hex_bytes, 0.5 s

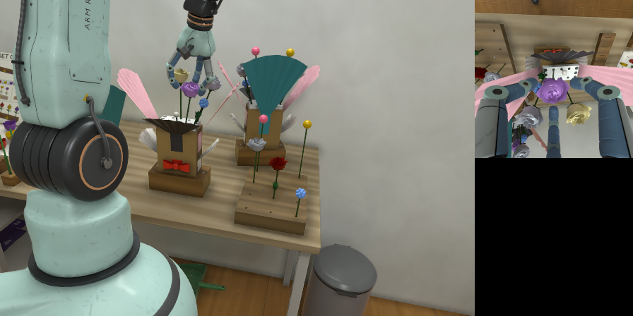R -102 268 886, -14 98 16, -74 -21 64, 60, tips 0 -38 147, 33 19 146, -33 19 147. Base. Camera 570, 3 47 88, 100 -7 0

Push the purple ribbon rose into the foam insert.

7FD8077928008008009938008258007DF7E87FD82A7E67FF800800800
